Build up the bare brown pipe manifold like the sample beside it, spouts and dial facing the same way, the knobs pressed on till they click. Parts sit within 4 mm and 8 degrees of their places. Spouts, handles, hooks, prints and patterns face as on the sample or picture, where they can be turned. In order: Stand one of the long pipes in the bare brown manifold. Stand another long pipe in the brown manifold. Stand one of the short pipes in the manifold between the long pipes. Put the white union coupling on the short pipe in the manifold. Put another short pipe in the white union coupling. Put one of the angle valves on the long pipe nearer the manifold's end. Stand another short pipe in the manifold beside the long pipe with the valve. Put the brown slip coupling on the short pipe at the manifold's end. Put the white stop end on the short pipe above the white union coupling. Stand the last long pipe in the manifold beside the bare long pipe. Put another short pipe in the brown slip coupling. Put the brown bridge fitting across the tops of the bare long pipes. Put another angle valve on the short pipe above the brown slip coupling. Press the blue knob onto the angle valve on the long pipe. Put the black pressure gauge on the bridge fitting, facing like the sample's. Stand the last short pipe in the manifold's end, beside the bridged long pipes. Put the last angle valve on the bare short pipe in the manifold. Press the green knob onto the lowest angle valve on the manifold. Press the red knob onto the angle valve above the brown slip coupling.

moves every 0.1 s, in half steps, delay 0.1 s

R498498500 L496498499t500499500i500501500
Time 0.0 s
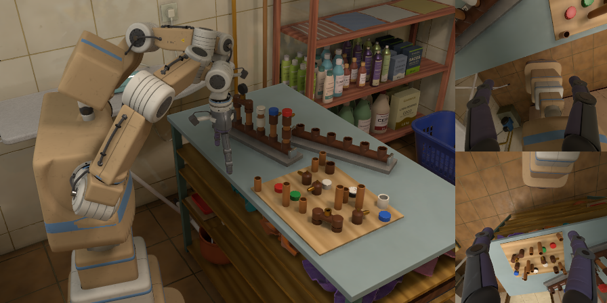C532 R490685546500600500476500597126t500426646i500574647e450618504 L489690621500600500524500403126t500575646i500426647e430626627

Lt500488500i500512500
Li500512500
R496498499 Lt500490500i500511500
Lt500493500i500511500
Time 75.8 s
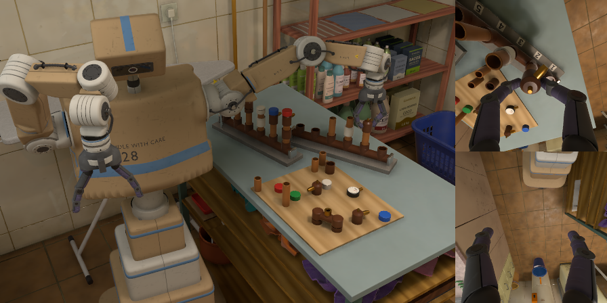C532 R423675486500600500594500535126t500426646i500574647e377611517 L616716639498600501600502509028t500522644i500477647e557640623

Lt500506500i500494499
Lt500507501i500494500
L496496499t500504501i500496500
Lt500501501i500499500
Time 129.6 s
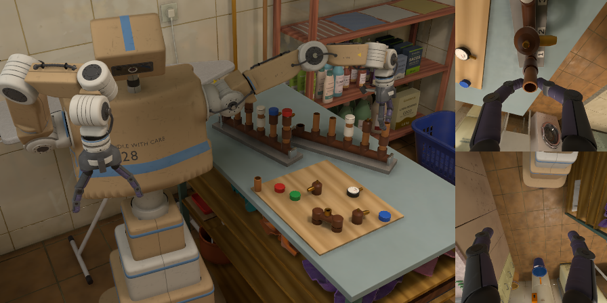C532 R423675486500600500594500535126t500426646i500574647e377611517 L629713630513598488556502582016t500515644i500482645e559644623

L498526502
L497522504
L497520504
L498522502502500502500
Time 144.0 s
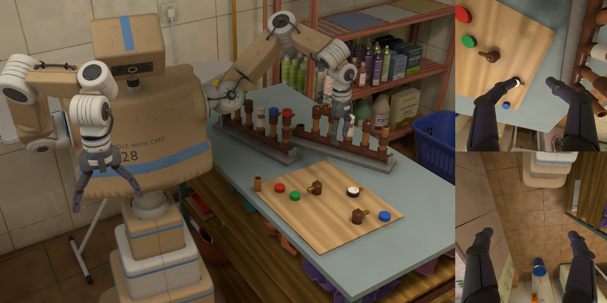C532 R423675486500600500594500535126t500426646i500574647e378611517 L586713611505600497558500582050t500533646i500467646e539630645

L502524401497486494500
L501524403497486494500e541512439
L503524402495486495500e538508429
L503524402495486495500
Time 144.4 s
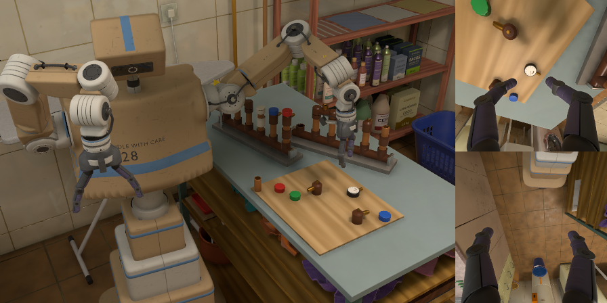C532 R423675486500600500594500535126t500426646i500574647e378611517 L587720586510599496548498588050t500533646i500467646e549634634

L505524404497486494500
L505524404497486494500
L503526407495486495500
L502528411495488495500
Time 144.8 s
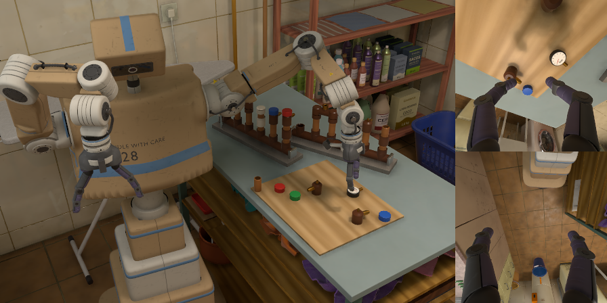C532 R424675486500600500594500535126t500426646i500574647e377611517 L589726564514599496538498593050t500533646i500467646e557637616

L502532430495490495500
L500534458496494497500
L501524480
hold
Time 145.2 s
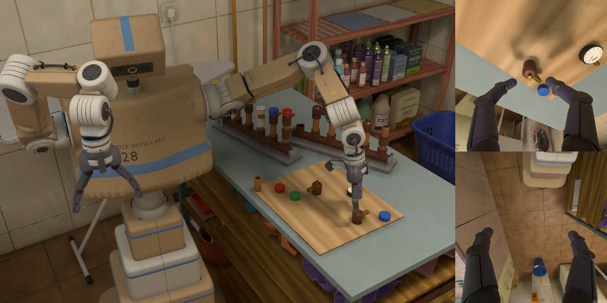C532 R423675486500600500594500535126t500426646i500574647e377611517 L590734551516599495531499595050t500533646i500467646e558639600

L498498502
hold
hold
L500520502t500495500i500505500
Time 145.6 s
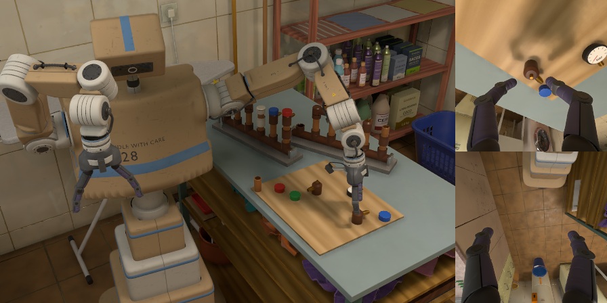C532 R423675486500600500594500535126t500426646i500574647e377611517 L590735551516598494531500595050t500533646i500467646e559640599

L500542502
L500544502t500495500i500505500
L498534502t500495500i500505500
L498518502t500495500i500505500
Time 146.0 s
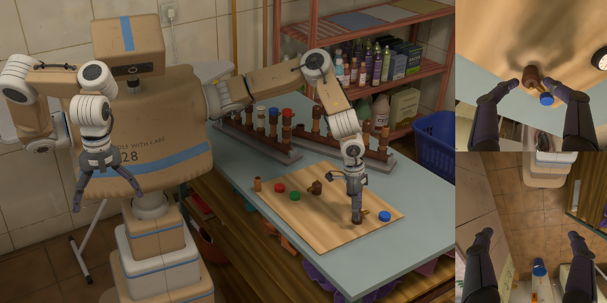C532 R424675486500600500594500535126t500426646i500574647e377611517 L590743551516599495531500595039t500528646i500472646e560643597

Lt500495500i500505500
Lt500495500i500505500
Lt500499500i500501500
Lt500492497i500512496
Lt500484494i500525490
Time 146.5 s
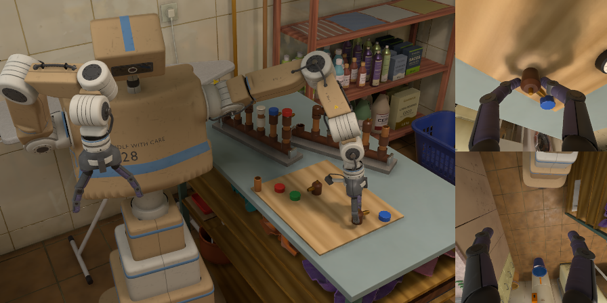C532 R423675486500600500594500535126t500426646i500574647e377611517 L590745551516598494531500595031t500523646i500476647e560645597

Lt500478491i500533485
hold
Lt500478491
hold
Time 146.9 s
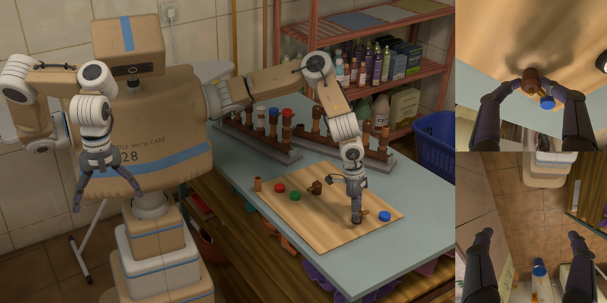C532 R423675486500600500594500535126t500426646i500574647e377611517 L590745551516598494531500595027t500522645i500478646e560645597

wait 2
L497472506t500473488i500538481
L502448512500498500500t500461477i500552463
L513436536500492500500t500458473i500555457
L526432560500486500500t500458472i500556455
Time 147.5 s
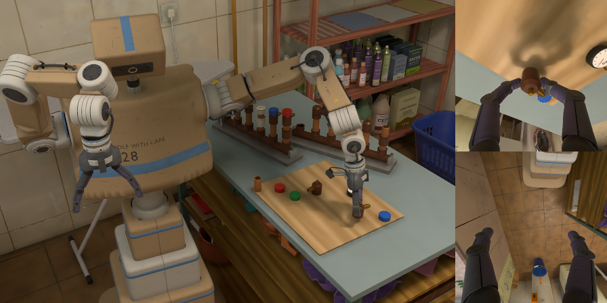C532 R423675486500600500594500535126t500426646i500574647e377611517 L591738553517598494530500595026t500521645i500478646e560642599

L536440578500482500500t500459473
L539450586500480500500
L540456588502480498500e491492547
L542456591502480498500e488488541
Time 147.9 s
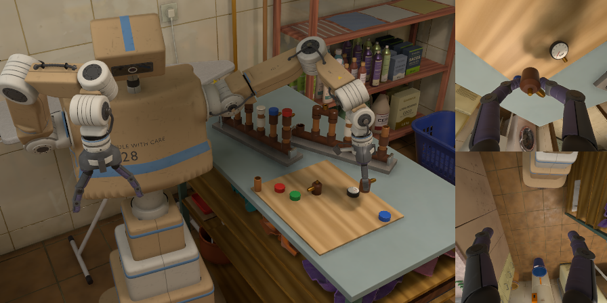C532 R424675486500600500594500535126t500426646i500574647e377611517 L599726569517598495517502598025t500520645i500478646e559640614

L542456593502478498500
L540456592502478498500
L540456592502478498500e484474514
L542456593500478498500e483470506
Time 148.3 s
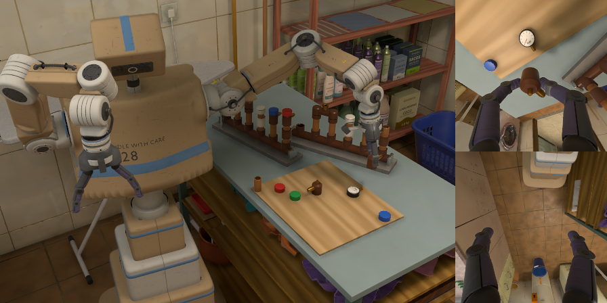C532 R423675486500600500594500535126t500426646i500574647e377611517 L609718589517598498502501600025t500520645i500478646e556638623

L542454593500480498500e490482501
L542456591500480498500
L542456591502478498500
L542458591502478498500
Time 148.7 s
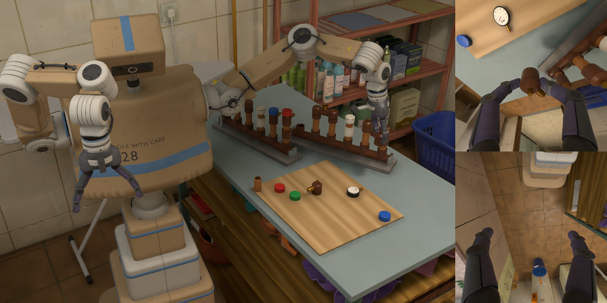C532 R423675486500600500594500535126t500426646i500574647e377611517 L619709609518598501486502599025t500520645i500478646e553634625

L540464590500480498500
L537474584500482498500
L526494558501486496500
L514514532503492496500
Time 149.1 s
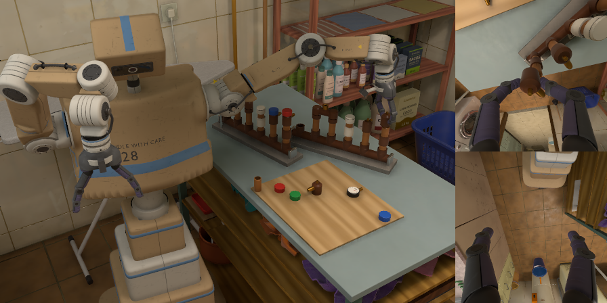C532 R424675486500600500594500535126t500426646i500574647e377611517 L627703628518598503472502596025t500520645i500478646e557637618

L502514514
hold
hold
hold
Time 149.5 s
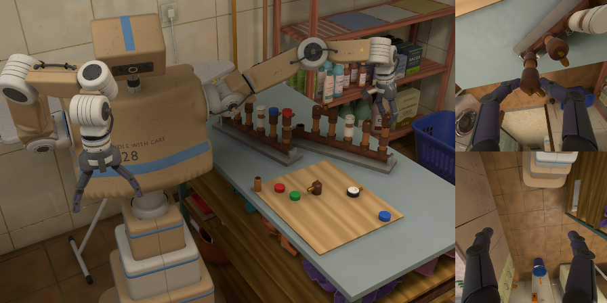C532 R423675486500600500594500535126t500426646i500574647e377611517 L629706630519598505470501595025t500520645i500478646e558640618

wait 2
L496500501
L496504501
L496506501498498500500
L494510501
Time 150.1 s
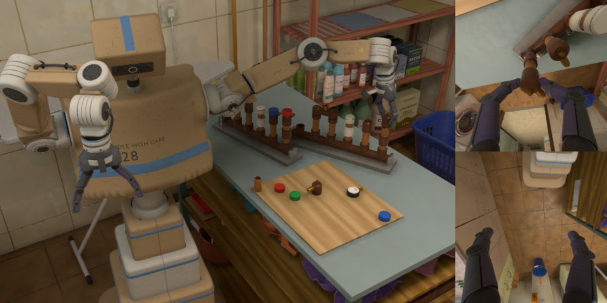C532 R423675486500600500594500535126t500426646i500574647e377611517 L629707630519598505470501595025t500520645i500478646e558641618

L494512501
L496512501
L496516501
L496520501
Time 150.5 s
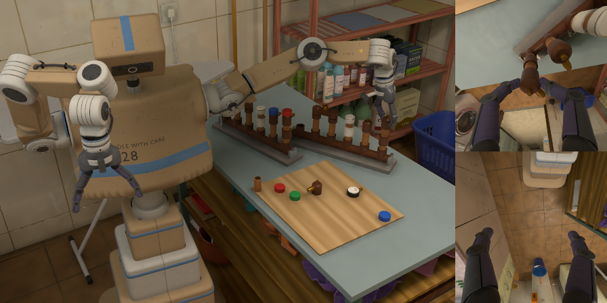C532 R423675486500600500594500535126t500426646i500574647e377611517 L629709630519598504469502595025t500520644i500478646e558641620

L496520501
hold
hold
hold
